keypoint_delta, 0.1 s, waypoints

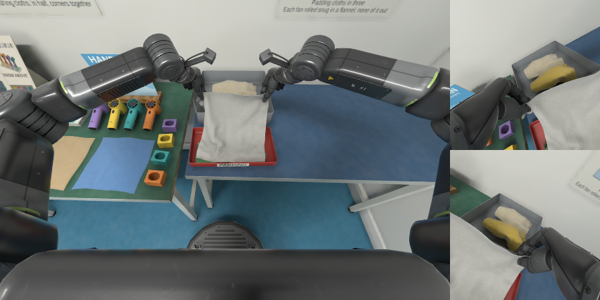R 146 382 479, -21 98 0, 0 0 100, 0, tips 16 36 126, 24 48 125, 7 49 127, -10 43 56, -22 42 51. L -86 380 479, 20 98 0, 0 0 -100, 0, tips 15 -44 125, 25 -48 125, 6 -49 125, -10 -43 56, -22 -42 51. Base. Head 0 55. Camera 1378, 0 84 54, 100 0 0

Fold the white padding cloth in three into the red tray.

R500515510500500498500500498t505543476i494483491m496480486r501499500l501499501 L499514509501501501501501501t505461477i492518491m498517489r500500500l501501501 B500501500 E500499
